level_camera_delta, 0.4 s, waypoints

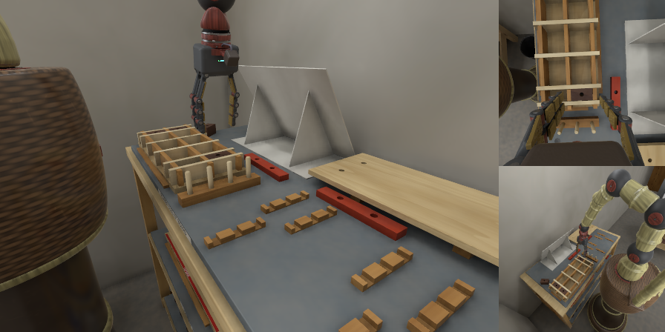R -89 155 675, -9 98 15, 86 0 52, 76. Base. Camera 321, -1 38 92, 100 3 0

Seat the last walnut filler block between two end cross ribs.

R499501500 B500500500
